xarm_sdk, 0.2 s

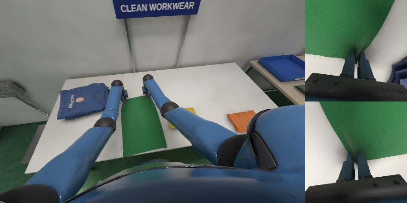R 696 -102 837, 14 0 -99, -3 100 0, 14. L 685 114 837, 14 0 -99, -3 100 0, 13. Base. Head -12 55. Camera 100 -15 1597, 56 -12 -82, -21 -98 0
right.set_servo_cartesian([695.8, -101.8, 837.1, -179.9, 8.2, -178.3])
right.set_gripper_position(124)
left.set_servo_cartesian([685.2, 114.2, 837.0, -179.8, 8.1, -178.1])
left.set_gripper_position(120)
base.move(0.0, 0.0, 0.0)
head.move(-12.1, 55.0)

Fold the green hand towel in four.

right.set_servo_cartesian([695.6, -99.7, 834.7, -180.0, 7.7, -178.3])
right.set_gripper_position(61)
left.set_servo_cartesian([685.0, 112.2, 834.6, -179.8, 8.1, -178.1])
left.set_gripper_position(57)
base.move(0.0, 0.2, 0.0)
